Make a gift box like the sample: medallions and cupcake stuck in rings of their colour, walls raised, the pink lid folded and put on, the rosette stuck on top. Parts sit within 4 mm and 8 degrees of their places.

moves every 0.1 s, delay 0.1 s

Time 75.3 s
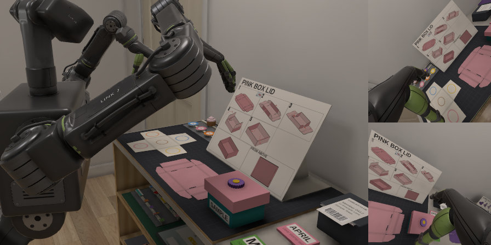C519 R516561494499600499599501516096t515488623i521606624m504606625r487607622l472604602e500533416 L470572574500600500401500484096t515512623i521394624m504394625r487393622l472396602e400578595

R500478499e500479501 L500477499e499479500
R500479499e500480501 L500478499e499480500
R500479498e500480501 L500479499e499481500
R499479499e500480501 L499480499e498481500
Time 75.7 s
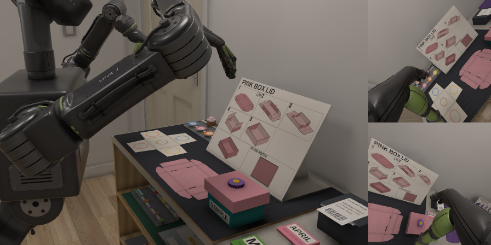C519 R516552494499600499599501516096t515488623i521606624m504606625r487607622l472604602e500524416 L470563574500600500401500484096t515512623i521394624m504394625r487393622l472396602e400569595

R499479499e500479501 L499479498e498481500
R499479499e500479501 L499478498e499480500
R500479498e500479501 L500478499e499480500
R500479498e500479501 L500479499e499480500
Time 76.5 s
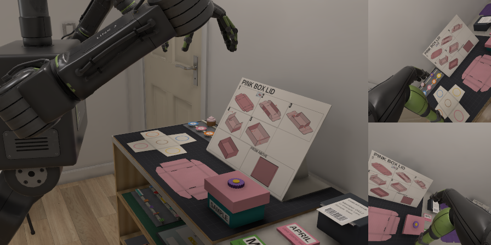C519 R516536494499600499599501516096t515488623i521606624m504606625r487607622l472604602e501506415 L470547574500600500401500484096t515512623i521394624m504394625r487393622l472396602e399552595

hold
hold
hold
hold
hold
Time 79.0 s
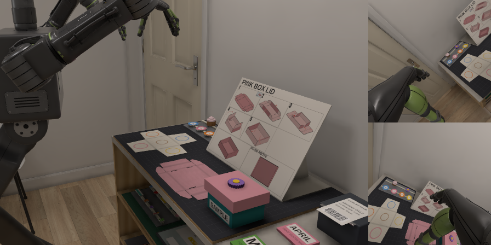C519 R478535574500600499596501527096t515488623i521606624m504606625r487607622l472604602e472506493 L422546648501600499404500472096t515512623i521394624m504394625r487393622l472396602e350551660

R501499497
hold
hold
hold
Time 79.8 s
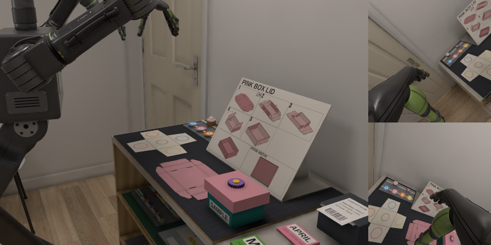C519 R478535574500600499596501528096t515488623i521606624m504606625r487607622l472604602e472506494 L422546648500600499404500472096t515512623i521394624m504394625r487393622l472396602e349551660

hold
hold
Li501500500r500505501
Lm501500500r500528499l501515506
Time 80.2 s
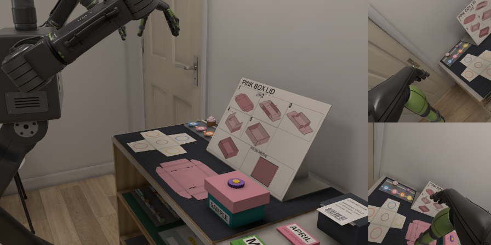C519 R478535574500600499596501528096t515488623i521606624m504606625r487607622l472604602e472506494 L423546648500600500404500473096t515512623i521394624m504394625r487394622l472396602e349551660

Li502500500m502500500r501560478l505546502
Lr502560452l507564478
Lr504536447l506549454
Ll503521458
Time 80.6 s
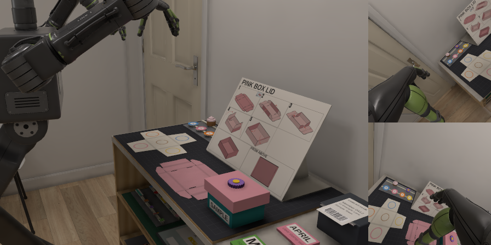C519 R478535574500600499596501528096t515488623i521606624m504606625r487607622l472604602e472506494 L422546648500600500404500472096t515512623i523394624m506394625r490460580l478460584e349551660

Ll500500478
Ll500498493
Lr500500499
L499499499l501500497
L500500501499499500500
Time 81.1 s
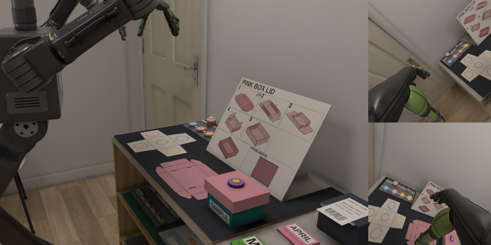C519 R478535574500600499596501528096t515488623i521606624m504606625r487607622l472604602e472506494 L422546648500600500404500473096t515512623i523394624m506394625r490460566l478461560e349551660

L500501503498498499500
L501502505498497499500
L501503507498496499500
L502504508497495499500e499508499
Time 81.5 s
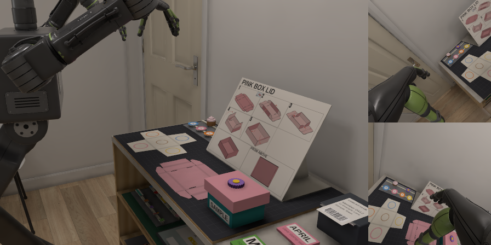C519 R478535574500600499596501528096t515488623i521606624m504606625r487607622l472604602e472506494 L423547650501600497405500469096t515512623i523394624m506394625r490460566l479461559e348552660

L502505510496495498500e500512499
L503507512495494498500e498511498
L504509513495493498500e498511498
L505511514495493498500e499513498
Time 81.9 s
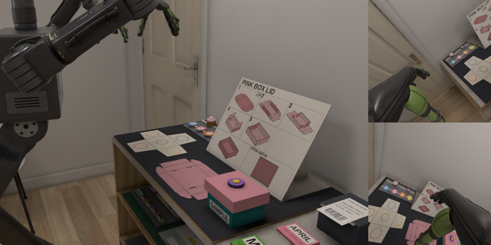C519 R478535574500600499596501528096t515488623i521606624m504606625r487607622l472604602e472506494 L425551655504599490408500461096t515512623i523394624m506394625r490460566l479461559e348557659

L506513514494493498500e501515498
L507515515493493498500e503515498
L508518515493492499500e503517498
L510521515493492499500e505517498
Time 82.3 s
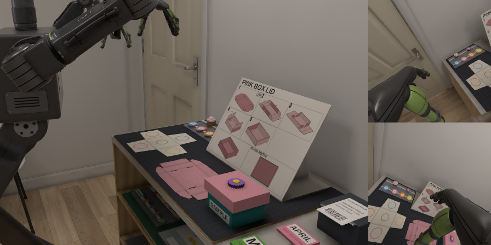C519 R478535574500600499596501528096t515488623i521606624m504606625r487607622l472604602e472506494 L428557662508598481412498452096t515512623i523394624m506394625r490460566l479461559e349563658

L512522514493493498500e506519497
L514525513492493499500e508521497
L517527510493494499500e510521497
L520529507493495500500e513522497
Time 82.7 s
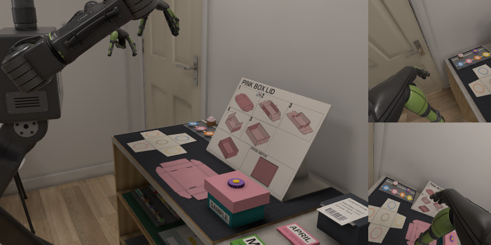C519 R478535574500600499596501528096t515488623i521606624m504606625r487607622l472604602e472506494 L434568668512595471418493443096t515512623i523394624m506394625r490460566l479461559e352572657

L523530505493495500500e516521497
L526530502494496500500e519519497
L528531498495497501500e521518497
L531530494495498501500e524517497
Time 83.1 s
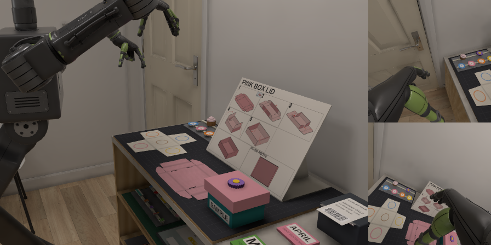C519 R478535574500600499596501528096t515488623i521606624m504606625r487607622l472604602e472506494 L445582670514591462422486439096t515512623i523394624m506394625r490460566l479461559e361579656

L533529490496499502500e526516497
L535527487498500502500e528513497
L537525484499501502500e529511496
L538523482500501502500e530508496
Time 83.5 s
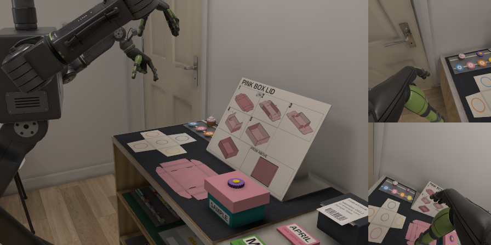C519 R478535574500600499596501528096t515488623i521606624m504606625r487607622l472604602e472506494 L460595666511590457423480440096t515512623i523394624m506394625r490460566l479461559e373585655

L537520479502502502500e530506496
L537517478503503501500e530503496
L536514477504504501500e531500496
L535511477506504501500e531498496
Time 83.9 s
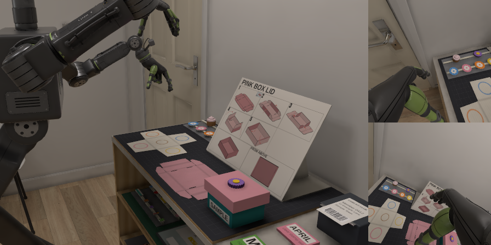C519 R478535574500600499596501527096t515488623i521606624m504606625r487607622l472604602e472506494 L477604658506591459421479442096t515512623i523394624m506394625r490460566l479461559e387586654

L533509477507504501500e530496496
L531506478507504501500e529493496
L529503480508504501500e527491496
L527501481509504500500e526490495
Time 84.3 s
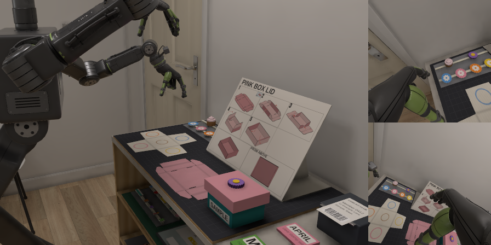C519 R478535574500600499596501528096t515488623i521606624m504606625r487607622l472604602e471506494 L491608649501595468418482446096t515512623i523394624m506394625r490460566l479461559e400583652

L524499483509504500500e523490495
L522498485509504500500e521489496
L520497487509504499500e520489496
L517496489509503499500e517490496
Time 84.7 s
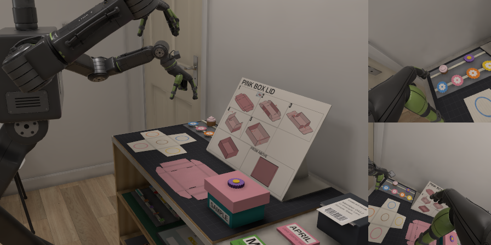C519 R478535574500600499596501527096t515488623i521606624m504606625r487607622l472604602e471506494 L502609643499598481415489449096t515512623i523394624m506394625r490460566l479461559e409578650

L515495491509502499500e516489496
L513495493508502499500e514490496
L511495494506502499500e512492496
L509496495505502499500e509493497
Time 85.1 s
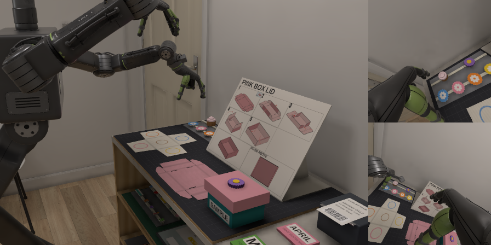C519 R478535574500600499596501528096t515488623i521606624m504606625r487607622l472604602e471506494 L510607640499600494413496452096t515512623i523394624m506394625r490460566l479461559e415574649

L507495496505502499500e507494498
L504496497504501499500e506496498
L502497497e504498498
L501497498501500500500e502498499
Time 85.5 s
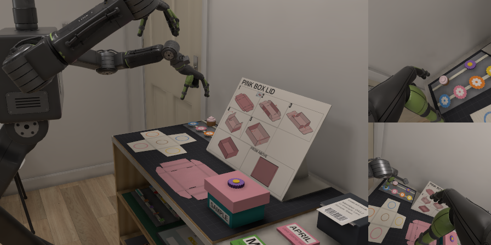C519 R478535574500600499596501528096t515488623i521606624m504606625r487607622l472604602e471506494 L512606639500600500412500453096t515512623i523394624m506394625r490460566l479461559e417572648

hold
hold
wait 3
L498498498
hold
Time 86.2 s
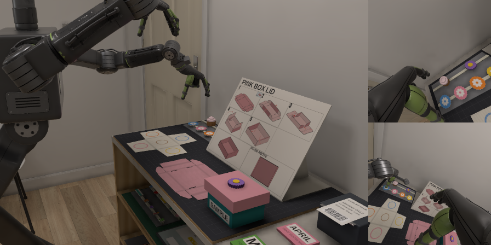C519 R478535574500600499596501528096t515488623i521606624m504606625r487607622l472604602e471506494 L512606639500600500412500453096t515512623i523394624m506394625r490460566l479461559e417572648

L499498498
hold
hold
L507504501t500495501i501508501m500506500
L516511503t500488501i501515501m500512500
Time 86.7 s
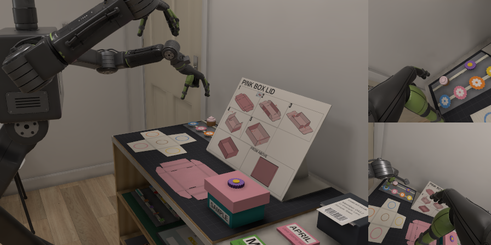C519 R478535574500600499596501528096t515488623i521606624m504606625r487607622l472604602e471506494 L513607639500600500412500453096t515511623i523396625m506395625r490460566l479461559e418572648

L528520506t500488501i500514501m500512500
L536527508500501499500t500487500i500510500m500512500
L532531507t500495500m500505500
L523529506501500499500t500495500m500505500
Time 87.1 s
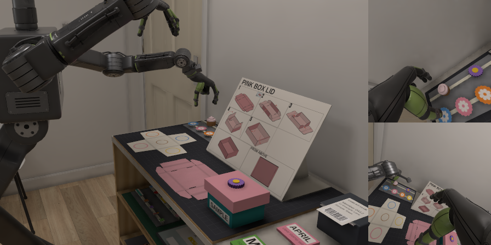C519 R478535574500600499596501527096t515488623i521606624m504606625r487607622l472604602e471506494 L527618643500600499411499454071t515496624i524412626m506409625r490460566l479461559e428574639

L511521503t500495500i500501500m500502500
L502512500t500490500i500503500m500504500r500499498l500500499
L499505500t500497500i500502500m500501500r500500499l501500500
L499501499t500502500i500499500r500500501l500500501
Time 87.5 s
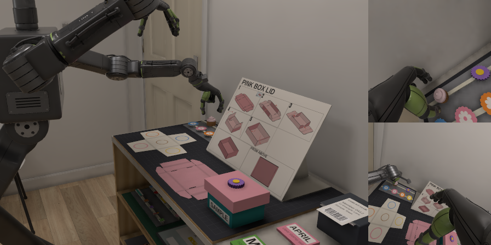C519 R478535574500600499596501528096t515488623i521606624m504606625r487607622l472604602e471506494 L530625644500600500411500454061t515489624i524414626m506413625r490460565l479461559e431576635

Li500498500r500500501l500500501
hold
L499499499
L499503498
